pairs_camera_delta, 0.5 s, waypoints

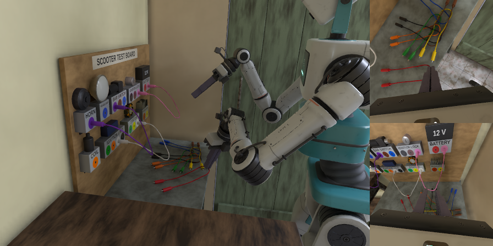R 45 -125 1211, -76 63 16, 15 -7 99, 26. L 96 174 1144, -33 76 56, 85 -2 53, 1. Base. Camera 1320, 3 -94 -33

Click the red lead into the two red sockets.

R: position x=+0 y=+0 z=+0 | L: position x=+11 y=+26 z=+16 rotation rx=+0.3 ry=+0.8 rz=-0.4 grip=+21 | base forward=+0 left=+0 turn_left=+0.0
